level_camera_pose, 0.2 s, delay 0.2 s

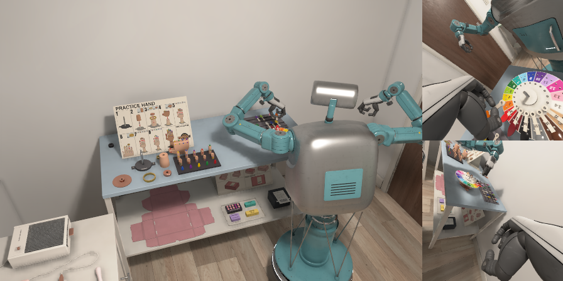R 875 1055 1704, 0 100 0, -81 0 59, 8, tips 17 31 106, 18 63 108, 6 43 74. L 369 1085 1742, 0 100 1, -100 0 4, 0, tips 17 -35 107, 19 -54 108, 6 -44 68. Base. Camera 1221, -1 58 81, 100 2 0
R719764676500600500419500559008t500500500i500500500m500500500 L592771685500600501400500504000t500500500i500500500m500500500 B500500500

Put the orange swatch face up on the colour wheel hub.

L603786682501600503406500533001t500498498i500503499m500501501
